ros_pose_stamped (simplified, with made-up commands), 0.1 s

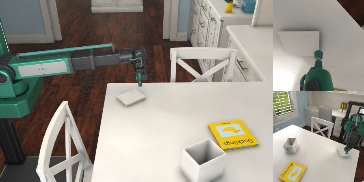R 728 61 62, 0 0 -100, 66 75 0, 40. Camera 729 -1252 911, -1 83 -56, 100 0 -2
pose: {position: {x: 0.7279, y: 0.0607, z: 0.0619}, orientation: {x: 0.352, y: 0.936, z: -0.003, w: 0.000}}
gripper: {position: 0.0400}

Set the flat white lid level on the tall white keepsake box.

pose: {position: {x: 0.7221, y: 0.0552, z: 0.0599}, orientation: {x: 0.352, y: 0.936, z: -0.002, w: 0.000}}
